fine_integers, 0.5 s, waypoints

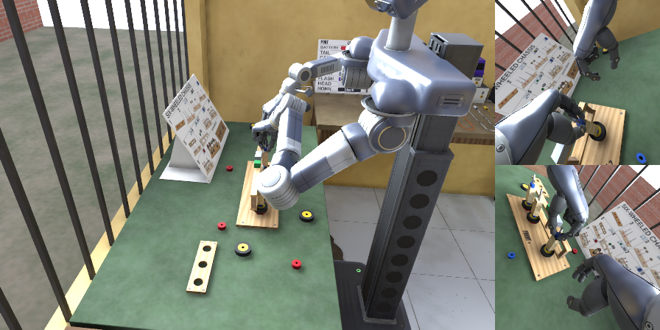R 359 -247 122, 0 0 -100, 82 58 0, 34, tips 15 22 124, 24 71 125, 6 72 126, -10 41 66, -22 39 60. L 380 -107 124, 3 -4 -100, -71 70 -5, 9, tips 15 -34 124, 24 -56 126, 6 -59 125, -10 -42 60, -21 -40 54. Base. Camera 337 1052 776, 8 -84 -53, -99 -10 1
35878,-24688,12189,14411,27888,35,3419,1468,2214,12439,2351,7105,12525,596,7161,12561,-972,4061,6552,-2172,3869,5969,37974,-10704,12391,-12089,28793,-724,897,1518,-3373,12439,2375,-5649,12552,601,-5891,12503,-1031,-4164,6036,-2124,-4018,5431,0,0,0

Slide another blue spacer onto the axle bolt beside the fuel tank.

35883,-24630,12202,14412,27890,29,3485,1455,2222,12438,2352,7104,12593,595,7165,12558,-974,4068,6529,-2154,3862,5966,37953,-10679,13305,-12091,28791,-729,1417,1503,-3055,12459,2409,-5981,12559,602,-6218,12522,-1042,-4165,6040,-2071,-4020,5436,64,5,0
